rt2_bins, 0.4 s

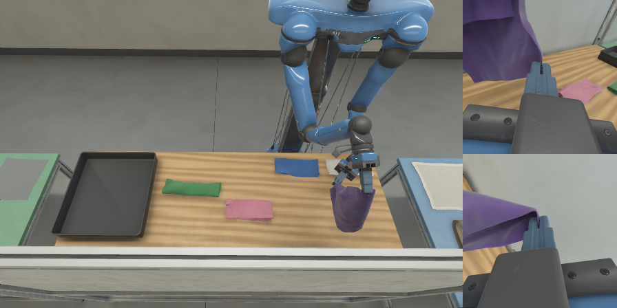R 663 -12 490, 90 7 -44, 44 -10 89, 2. L 520 2 246, 73 -68 1, -68 -73 2, 2. Base. Camera 1029 -481 1278, -54 0 -84, -1 100 1

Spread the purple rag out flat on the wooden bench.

0 150 162 110 140 142 131 246 115 167 139 145 147 133 255 128 128 128
